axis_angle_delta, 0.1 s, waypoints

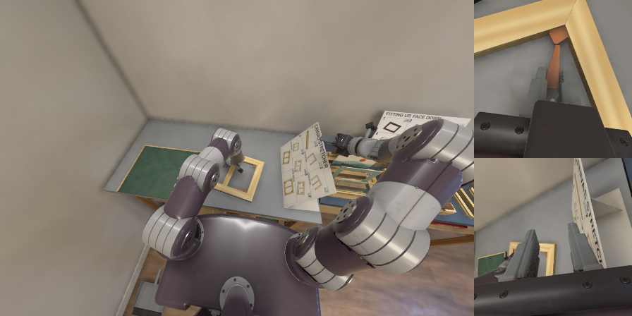R 525 -317 347, 69 39 -62, 4 -87 -50, 40. L 557 180 20, 41 47 -78, 75 -66 0, 19. Base. Camera 14 9 885, 55 9 -83, 15 -99 0

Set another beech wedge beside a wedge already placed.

right position: 0.0 0.1 0.0; rotation: 0.13 0.68 -0.72 0.4
left position: 0.4 0.7 -0.1; rotation: 0.66 0.75 0.03 0.6; gripper: 0.0
base: 0.0 -0.1 0.0
